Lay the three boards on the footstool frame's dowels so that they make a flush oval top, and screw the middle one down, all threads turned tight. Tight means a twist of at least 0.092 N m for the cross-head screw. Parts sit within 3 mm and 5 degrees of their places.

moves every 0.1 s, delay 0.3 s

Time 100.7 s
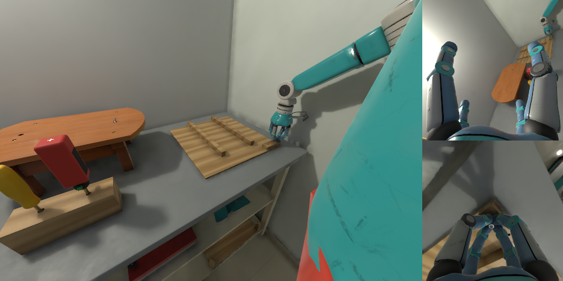C532 R573579390500600500420500440000t500492622i505500622m500505622r493500622e600484337 L372448223536508593593495465126t500573623i573500623m500427623r427500623e391500149 E451531

R466463516500495500500
R464464518500495500500
R463466518500495500500
R461468518500495500500
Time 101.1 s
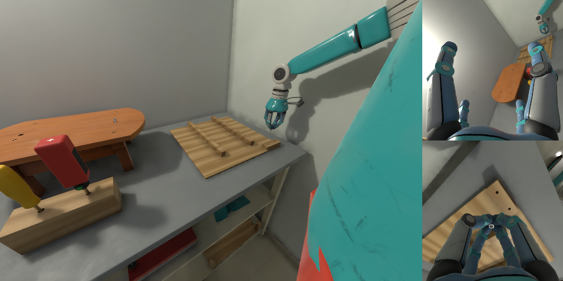C532 R564566395500600500423500436000t500492622i505500622m500505622r493500622e598479339 L372448223536508593593495465126t500573623i573500623m500427623r427500623e391500149 E451531

R461468519500495500500
R461468519500494500500
R463470518500495500500
R465471517501495500500
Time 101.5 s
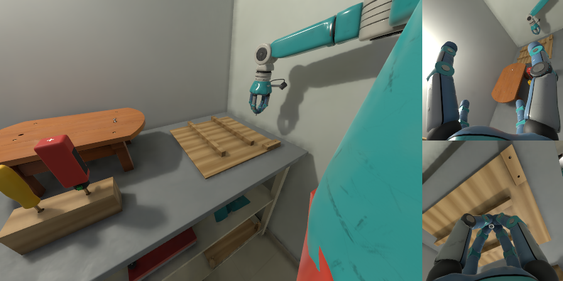C532 R545549404500600500428500430000t500492622i505500622m500505622r493500622e586481346 L372448223536508593593495465126t500573623i573500623m500427623r427500623e391500149 E451531

R469474515501496500500
R475478512500497500500
R486487506500498500500
hold
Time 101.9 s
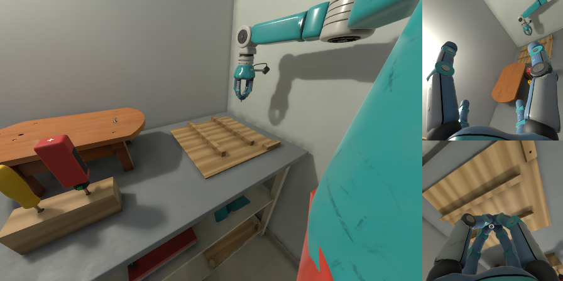C532 R529537411500600500434500425000t500492622i505500622m500505622r493500622e570481351 L372448223536508593593495465126t500573623i573500623m500427623r427500623e391500149 E451531

hold
hold
hold
R500499500 B500500505
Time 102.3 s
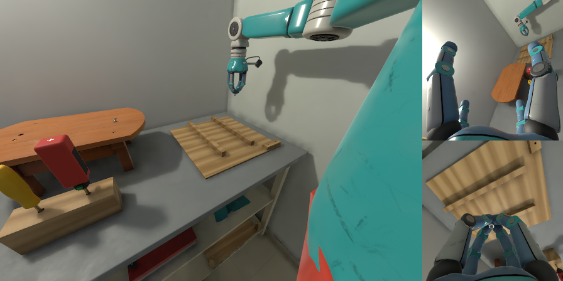C532 R525534413500600500435500424000t500492622i505500622m500505622r493500622e565481352 L372448223536508593593495465126t500573623i573500623m500427623r427500623e391500149 E451531

B500500513
B501500523
R500498499 B501501533
L500499498 B501502541
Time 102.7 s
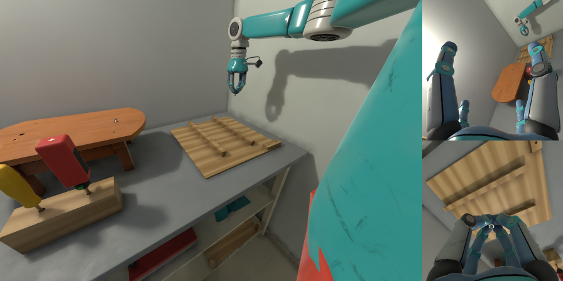C532 R526534413500600500435500424000t500492622i505500622m500505622r493500622e566481351 L372448223536508593593495465126t500573623i573500623m500427623r427500623e391500150 E451531

B501503548
R499499500 B502504556
L501499499 B503506562
B502508566
